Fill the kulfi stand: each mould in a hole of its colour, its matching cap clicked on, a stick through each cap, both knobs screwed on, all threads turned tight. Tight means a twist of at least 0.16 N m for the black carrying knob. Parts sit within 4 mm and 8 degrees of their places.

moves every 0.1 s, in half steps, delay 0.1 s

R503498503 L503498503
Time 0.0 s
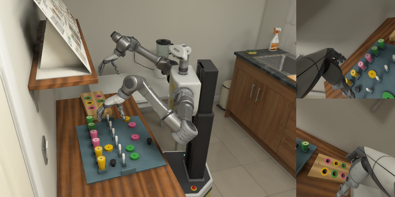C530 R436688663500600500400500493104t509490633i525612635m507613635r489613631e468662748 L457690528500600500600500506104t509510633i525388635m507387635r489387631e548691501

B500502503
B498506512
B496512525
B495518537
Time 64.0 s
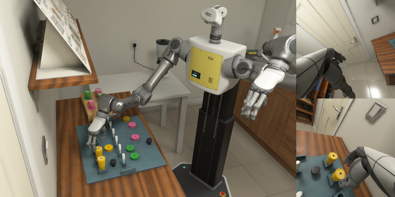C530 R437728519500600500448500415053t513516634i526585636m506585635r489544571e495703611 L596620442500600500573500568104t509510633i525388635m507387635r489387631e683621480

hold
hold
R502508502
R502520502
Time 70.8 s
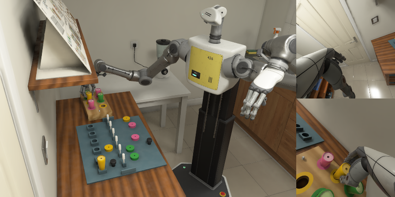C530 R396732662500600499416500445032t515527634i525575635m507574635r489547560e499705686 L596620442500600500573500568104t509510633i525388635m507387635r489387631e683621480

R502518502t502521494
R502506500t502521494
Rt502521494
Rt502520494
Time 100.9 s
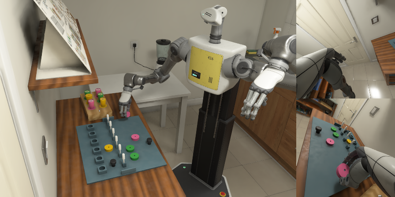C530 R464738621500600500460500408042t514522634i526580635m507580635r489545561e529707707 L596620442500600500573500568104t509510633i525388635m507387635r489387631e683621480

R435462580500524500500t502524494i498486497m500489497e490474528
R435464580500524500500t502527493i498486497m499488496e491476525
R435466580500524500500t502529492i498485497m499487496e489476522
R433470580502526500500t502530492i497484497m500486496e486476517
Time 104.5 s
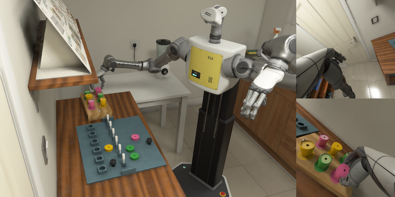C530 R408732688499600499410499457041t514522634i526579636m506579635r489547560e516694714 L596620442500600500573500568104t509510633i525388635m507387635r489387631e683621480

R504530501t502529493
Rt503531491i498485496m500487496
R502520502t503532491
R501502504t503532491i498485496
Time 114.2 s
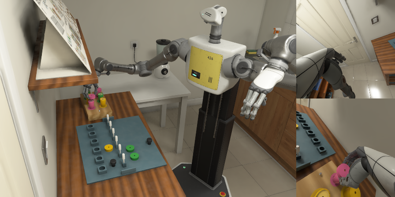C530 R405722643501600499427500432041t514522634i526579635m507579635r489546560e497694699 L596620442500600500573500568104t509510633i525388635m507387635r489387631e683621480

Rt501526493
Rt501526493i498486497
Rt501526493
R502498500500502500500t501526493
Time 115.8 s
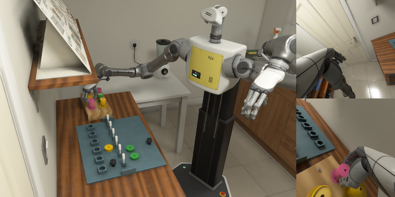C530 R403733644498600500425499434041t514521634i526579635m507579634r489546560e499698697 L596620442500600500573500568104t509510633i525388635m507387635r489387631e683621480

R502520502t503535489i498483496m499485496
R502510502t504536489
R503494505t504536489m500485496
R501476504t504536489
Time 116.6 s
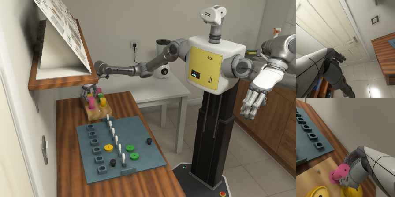C530 R403727644499600500425499434041t514522634i526579635m506579635r489546560e498696699 L595620442500600500573500568104t509510633i525388635m507387635r489387631e683621480

Rt502526493
R502498502t502525494m500488497
R502498502t502525494i498488498m500489497
Rt502526494m500488497
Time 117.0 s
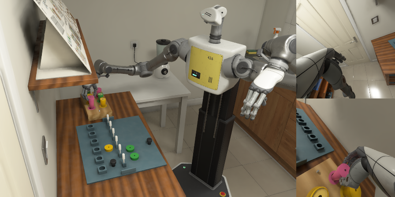C530 R403726644499600500425499434041t514522634i526579635m506579635r489546560e498696699 L595620442500600500573500568104t509510633i525388635m507387635r489387631e683621480

Rt502526493i498487497
R502504500t502526493
R502512500500500502500t502526493m500487496
R502520500499500504500t503528493i498486497
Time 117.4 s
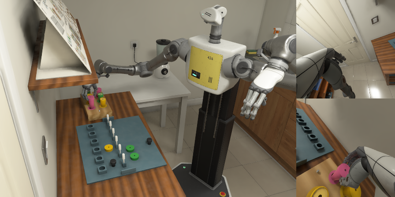C530 R403727644499600500425499434041t514522634i526579635m506579635r489546560e498696699 L596620442500600500573500568104t509510633i525388635m507387635r489387631e683621480

R504524501t502522495i499489498m500490497
R504522501499500504500t501507499i500496499m500496499
R502516502t500499500i500501500m500501500
R502508500
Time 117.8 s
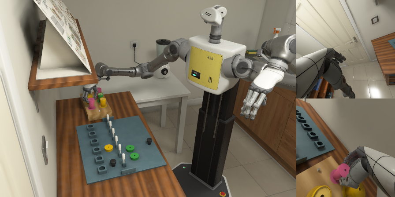C530 R403732644497600499425497434042t514521634i526579635m506579635r489546560e500698698 L596620442500600500573500568104t509510633i525388635m507387635r489387631e683621480

Ri500501500m500501500
Rt500500499i500501500m500501500
Rt500498500i500503500m500503500
R502500502t499493500i499507500m500507500r500499503
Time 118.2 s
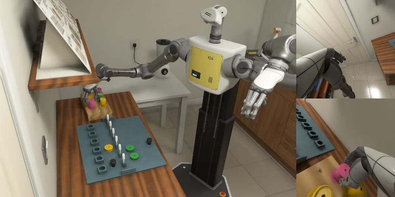C530 R403733644496600499425497434046t513519634i526581635m506581635r489546560e501699698 L596620442500600500573500568104t509510633i525388635m507387635r489387631e683621480

R502498502t499492500i499508500m500508500r500498506
R502486502t499495500i499505500m500505500r500498508
R502472498500498500500i500502500r500498507
R510462482500496500500m501500500r500499505e489496495
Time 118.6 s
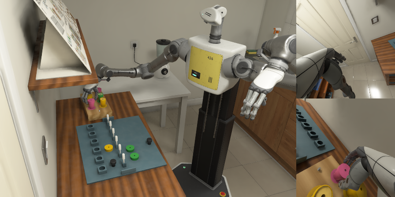C530 R403732644497600499425497434060t512512634i525589635m506589635r489544566e501698698 L596620442500600500573500568104t509510633i525388635m507387635r489387631e683621480

R518458463500492500500e488498489
R531466435500486500500
R540478412500482498500r500500501
R544488401500480498500
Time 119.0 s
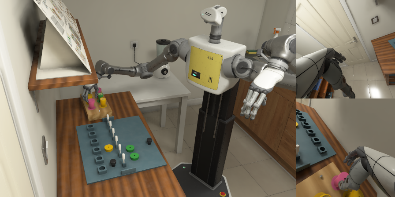C530 R407724636496600499430497429061t512512634i526589635m507589635r489543571e498698697 L596620442500600500573500568104t509510633i525388635m507387635r489387631e683621480

R545494399500478498500
R546500402500478498500
R546504402498480500500
R546508402498480500500
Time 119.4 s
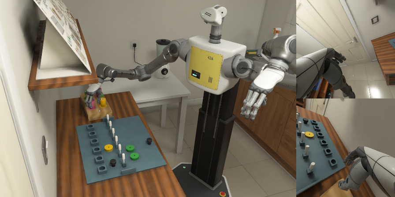C530 R418724611498600500443499418061t512512634i526589635m507589635r489543571e494700687 L596620442500600500573500568104t509510633i525388635m507387635r489387631e683621480

R546510402500478498500e485518439
R544512401500478498500
R545516399498480498500
R544518401498480500500
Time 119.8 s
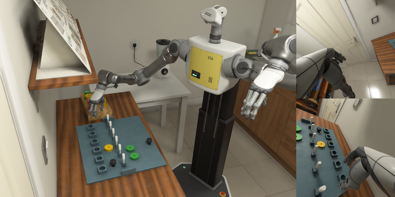C530 R426726592498600500455499411061t512512634i526589635m507589635r489543571e491703677 L596620442500600500573500568104t509510633i525388635m507387635r489387631e683621480

R546520404498480500500
R545524406500480500500
R543528407500480500500
R541534407498480498500
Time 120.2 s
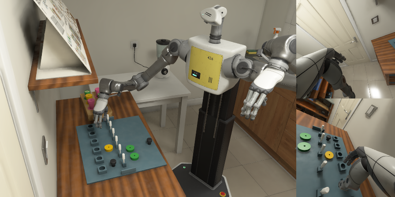C530 R436731570499600500469500405061t512512634i526589635m507589635r489543571e489706663 L596620442500600500573500568104t509510633i525388635m507387635r489387631e683621480

R542540411498482498500
R538548422498484500500
R530552439498486500500
R516544465498492500500
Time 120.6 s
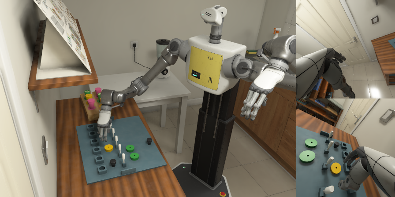C530 R444740551500600501482501402061t512512634i526589635m507589635r489543571e489707649 L596620442500600500573500568104t509510633i525388635m507387635r489387631e683621480

R507532487
R502516498
hold
R499498504500500502500
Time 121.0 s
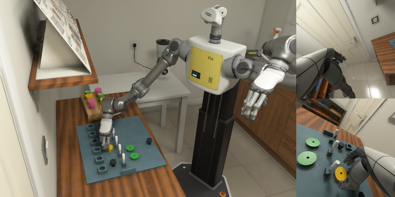C530 R446748545501600500486500401061t512512634i526589635m507589635r489543571e491709645 L596620442500600500573500568104t509510633i525388635m507387635r489387631e683621480

hold
hold
R501500504
hold
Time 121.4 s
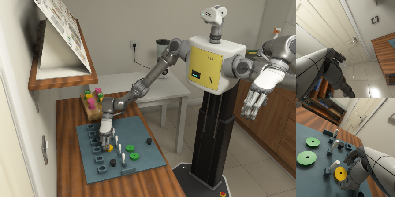C530 R446748545500600500486500401061t512512634i526589635m507589635r489543571e491709645 L596620442500600500573500568104t509510633i525388635m507387635r489387631e683621480

R499506504
R499518504
R501528504t501504500i500496500m500497500
R499530504t501507500i500493500m500493500
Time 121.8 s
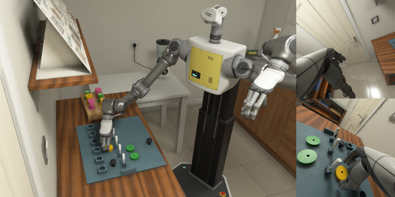C530 R446751545500600500486500401059t512513634i526589635m507588635r489543571e492710645 L596620442500600500573500568104t509510633i525388635m507387635r489387631e683621480

R499524504t502510500i500490500m500490500
R502510502t502510500i500490500m500490500e508506492
R502502502t500509499i500495499m500496499r500500499
Rt502524495i499490498m499491497r500500497
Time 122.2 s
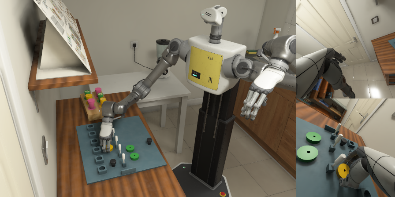C530 R446754545500600500486500401044t514520634i526580636m507580636r489543571e493710644 L596620442500600500573500568104t509510633i525388635m507387635r489387631e683621480

Rt504539488i498483496m499484494
Rt504540486i498481495m499482494r500500497
Rt504541485i497477494m500479493r500500497
Rt504540486m500480493r500500497
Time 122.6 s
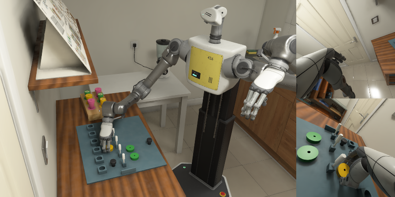C530 R446755546500600500486500401041t514523634i526580635m506580635r489543568e493711644 L596620442500600500573500568104t509510633i525388635m507387635r489387631e683621480

R500492502t503537487i497478495m500481494r500500497
R502482502t503534489i498480496m499483495r500501497
R498462508t502531491i498483497m500485496r500501497
R496438520500502500500t502527492i498485496m500487496r500501497
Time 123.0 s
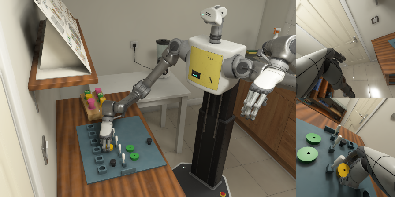C530 R446752546500600500486500401041t514523634i526580636m506579635r489544564e493710644 L596620442500600500573500568104t509510633i525388635m507387635r489387631e683621480

R492424537498504498500t501524494i498487497m500488497
R487422559498508498500t501521495i498488497m500490497r500501498
R484426574500510500500t501520495
R481436586500510500500t501521495r500502499
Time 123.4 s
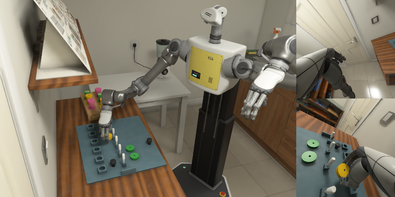C530 R444736555500600499481499402041t514522634i526580635m507579635r489545561e490708651 L596620442500600500573500568104t509510633i525388635m507387635r489387631e683621480

R479448594500512498500t501524494i498486497m500488496
R479456598502512498500t502530492i498484497m499486496
R478462600502514498500t502532491i498483496m499485495e504486564
R478466602500514498500t502532490e510488566
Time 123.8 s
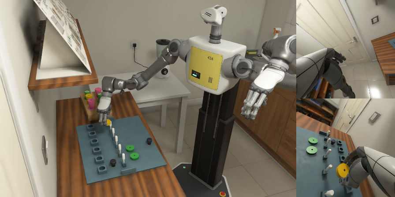C530 R440725574499600500473499404041t514522634i526580635m507579635r489547560e489705666 L596620442500600500573500568104t509510633i525388635m507387635r489387631e683621480

R477472604500514498500t502531491
R477476605500514498500t502531491m500486496
R477480605500514498500t502530491
R477484605502514500500t502530492
